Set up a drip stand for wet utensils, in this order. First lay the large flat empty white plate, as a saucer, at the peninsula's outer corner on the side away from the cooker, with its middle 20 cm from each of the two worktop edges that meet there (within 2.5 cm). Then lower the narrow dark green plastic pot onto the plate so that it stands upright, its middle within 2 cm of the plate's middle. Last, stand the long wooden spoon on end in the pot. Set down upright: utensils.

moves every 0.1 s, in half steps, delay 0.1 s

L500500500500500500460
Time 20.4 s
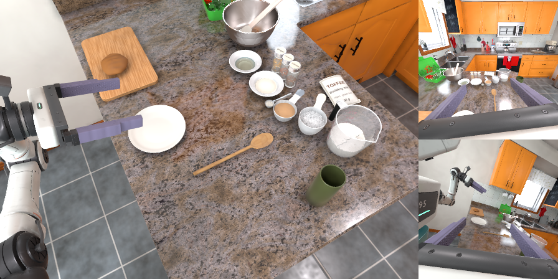C558 R504632244472507596595484528128e510695150 L454613348584529545550486415128e374661341

L498512509494498498460
L493530523484492494460
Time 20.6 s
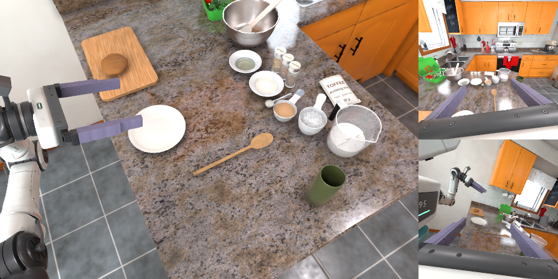C558 R504632244472507596595484528128e510695150 L454613348584529545550486415128e374661341

L489554541472488489500
L486572554464484487460
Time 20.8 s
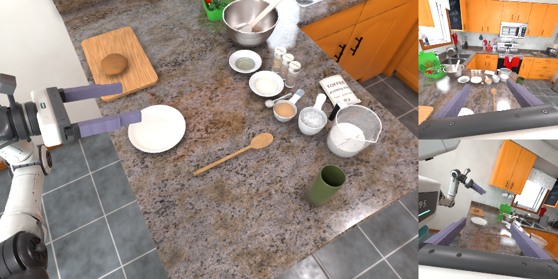C558 R504632244472507596595484528128e510695150 L454617352584530546553478418096e375665340

L482584558458480485460
L477588557455478485460e507580448
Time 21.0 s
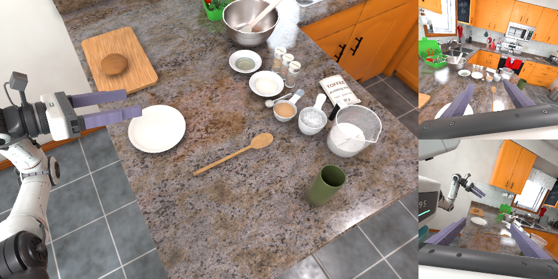C558 R504632244472507596595484528128e510695150 L452626358583532546556463426088e377674336

L473590553455480485460e487568441
L468590549456480486460e485560440
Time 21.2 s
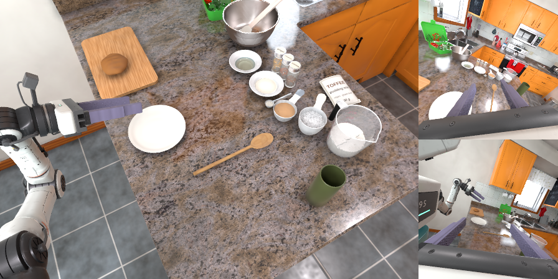C558 R504632244472507596595484528128e510695150 L449635364581536547559448438060e379683331

L465592544458478485472
L463592537458480485500
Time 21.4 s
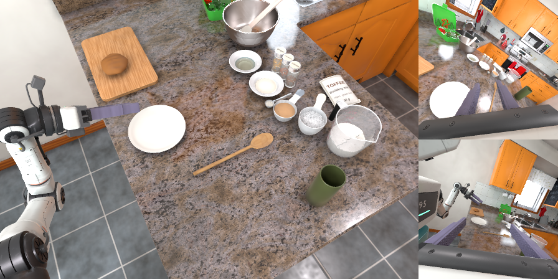C558 R504632244472507596595484528128e510696150 L446645369580539547559435452048e377690324

L460592529459480486500
L455594522461480487500
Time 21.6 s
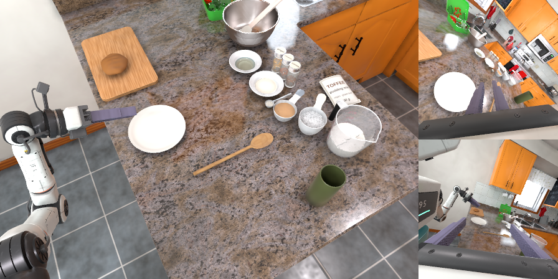C558 R504632244472507596595484528128e510695150 L441656373579541546558425468022e379696317

L450592515461482487500e478530434
L447592510461484487500e472522434
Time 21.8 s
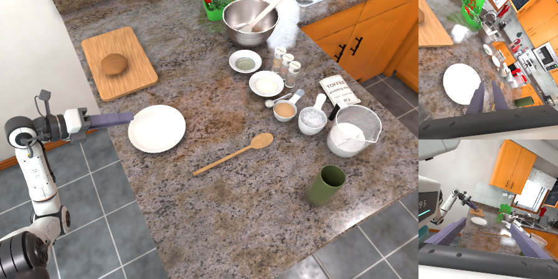C558 R504632244472507596595484528128e510695150 L436666375578544545555418484022e380701310

L447590507464484487500
L451586505465484488500
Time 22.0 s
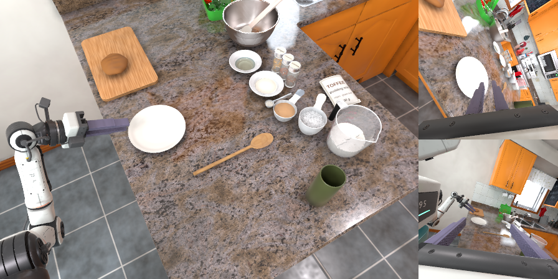C558 R504632244472507596595484528128e510695150 L430676376577546543552414499022e376704303

L456574505470486492500
L466556503477488493500
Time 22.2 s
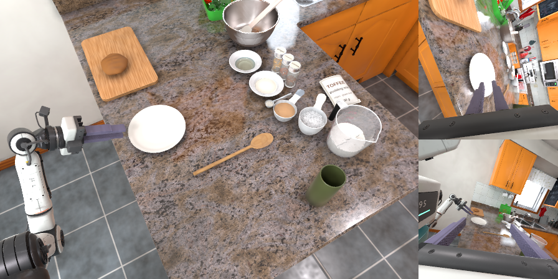C558 R504632244472507596595484528128e510695150 L425685376577548542547413513022e377706297

L479534500485492495500
L490514502
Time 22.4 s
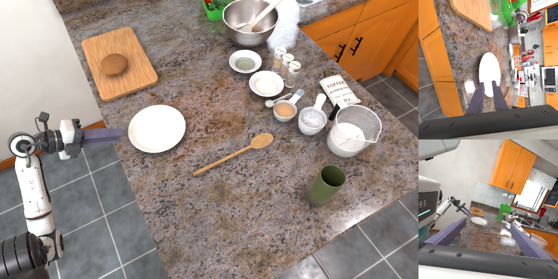C558 R504632244472507596595484528128e510695150 L422690377577549541544413522022e377707294

L497504500
L500502500
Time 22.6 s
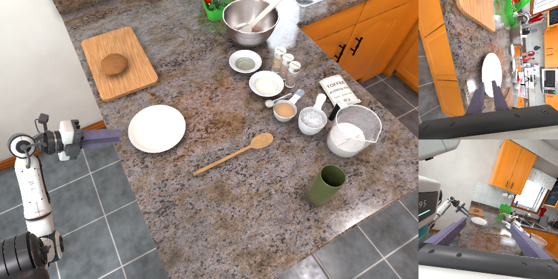C558 R504632244472507596595484528128e510695150 L421691377577550541544413523022e376707293

hold
hold
L507518504
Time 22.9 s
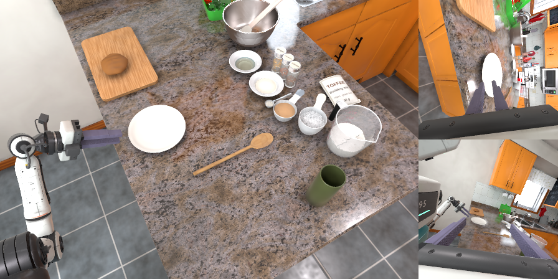C558 R504632244472507596595484528128e510695150 L421692377577550541544413523022e376707293

L515536507
L522540511497500500500
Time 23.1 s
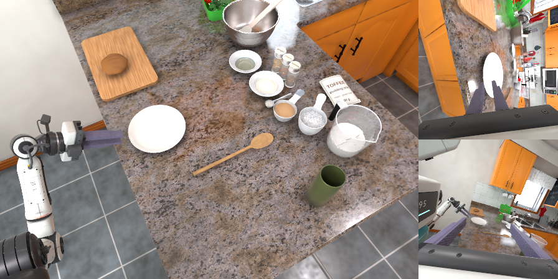C558 R504632244473507596595484528128e510695150 L422694377577550541544413523022e377708292

L527534515
L528522516
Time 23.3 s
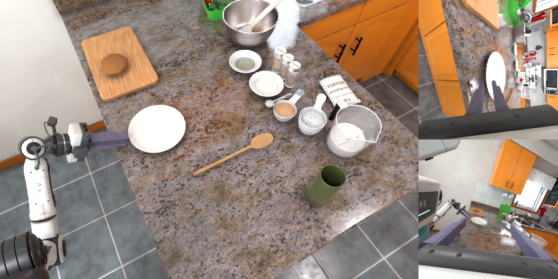C558 R504632244473507596595484528128e510695150 L426699379577550540544414524022e379709291

L527508515e519506508
L525500514
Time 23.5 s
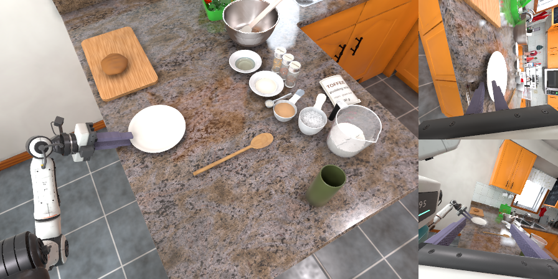C558 R504632244473507596595484528128e510695150 L428701380577550540544414524022e380709291

L524502512
L515500507
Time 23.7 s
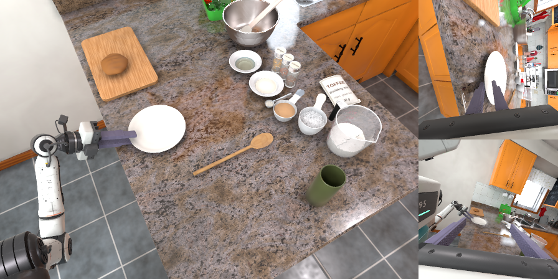C558 R504632244473507596595484528128e510696150 L431701382576551540544414524022e382709293

hold
hold
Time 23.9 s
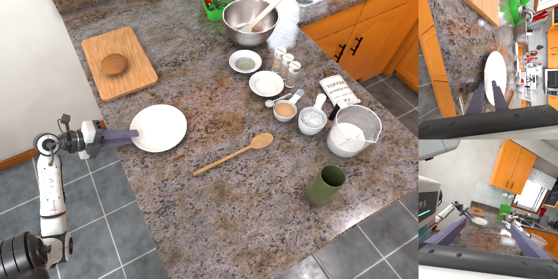C558 R504632244473507596595484528128e510695150 L432701382576551540545414524022e382709294

L500500500501500498478
hold
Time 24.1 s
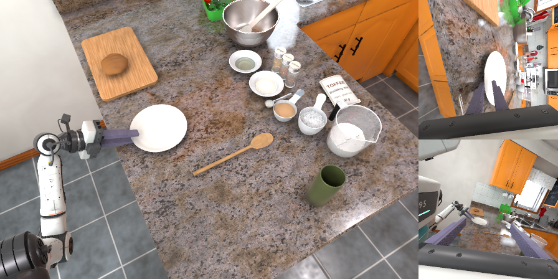C558 R504632244473507596595484528128e510695150 L432701382576551540545414524022e382709294

hold
hold
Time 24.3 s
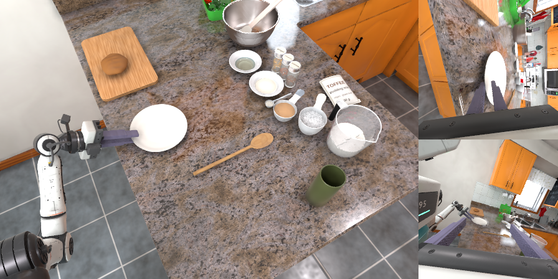C558 R504632244473507596595484528128e510695150 L432701382577550540544413524007e383710293

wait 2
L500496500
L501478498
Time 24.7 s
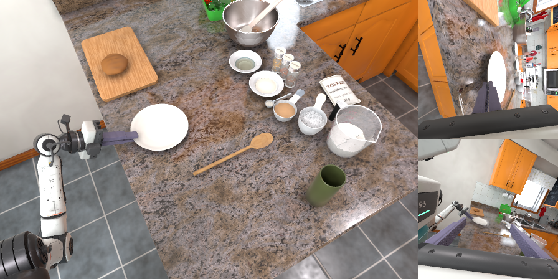C558 R504632244473507596595484528128e510695150 L432701382577550540544413524004e383710293

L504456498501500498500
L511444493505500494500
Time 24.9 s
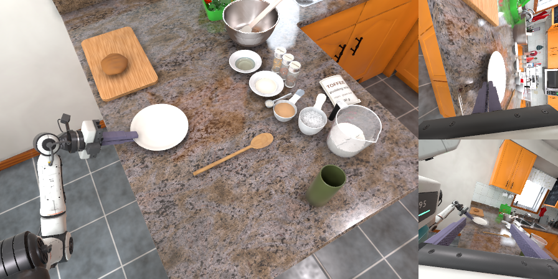C558 R504632244473507596595484528128e510696150 L432699382576551540545414524004e382709294

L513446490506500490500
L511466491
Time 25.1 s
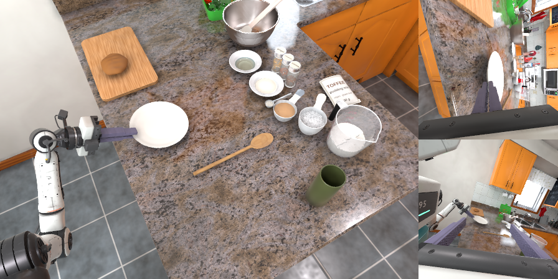C558 R504632244472507596595484528128e510695150 L433693382577549541544413523007e382708297

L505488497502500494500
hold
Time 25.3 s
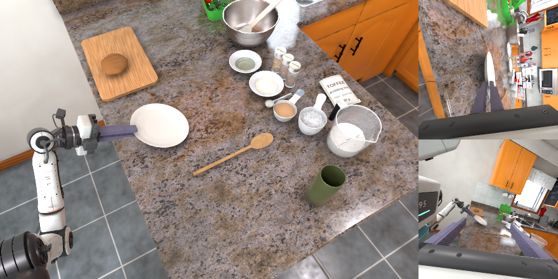C558 R504632244472507596595484528128e510695150 L434689381578547541541412522010e382708297

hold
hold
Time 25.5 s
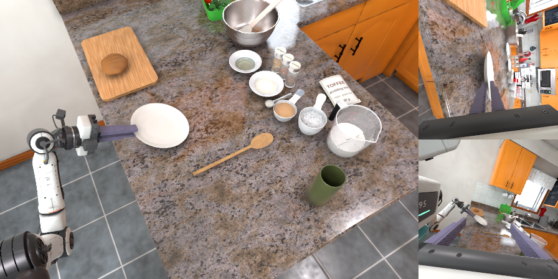C558 R504632244472507596595484528128e510695150 L434689381578546542541411522012e382708297

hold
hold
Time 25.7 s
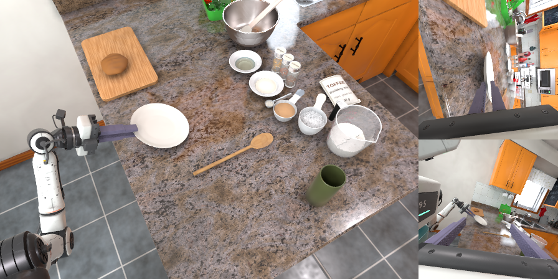C558 R504632244472507596595484528128e510695150 L434689381579546542540411522015e383708297

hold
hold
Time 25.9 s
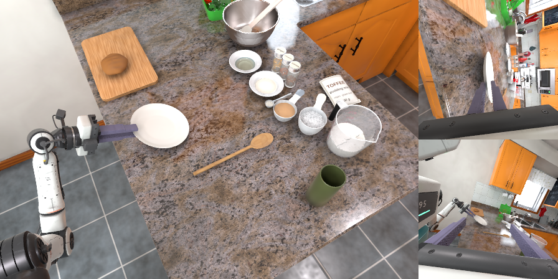C558 R504632244472507596595484528128e510695150 L434689381579546542540411522009e383709297

L498512499500500500500
L497526497499500502500
